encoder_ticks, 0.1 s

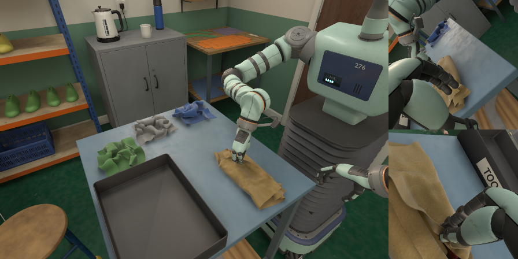R joints 65 33 -52 99 73 -100 79, 531 -34 45, -13 -5 -99, 93 34 -14, 0, tips 13 35 105, 19 41 105, 4 39 106. L joints 36 58 -12 109 132 -99 -18, 445 221 112, 0 -14 -99, -4 99 -14, 48, tips 13 -9 104, 18 -69 106, 4 -70 105. Torso joints 200. Base. Camera 935 335 576, -41 -68 -60, -85 52 -1
2792,2420,1458,3177,2879,910,2943,0,13,35,105,19,41,105,4,39,106,2458,2707,1912,3285,3547,920,1846,48,13,-9,104,18,-69,106,4,-70,105,200,0,0,2048

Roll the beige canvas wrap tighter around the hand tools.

2798,2425,1464,3188,2877,904,2955,0,15,59,95,15,25,98,4,31,102,2458,2707,1912,3285,3547,920,1846,49,13,-8,104,18,-69,105,3,-69,105,200,0,0,2048
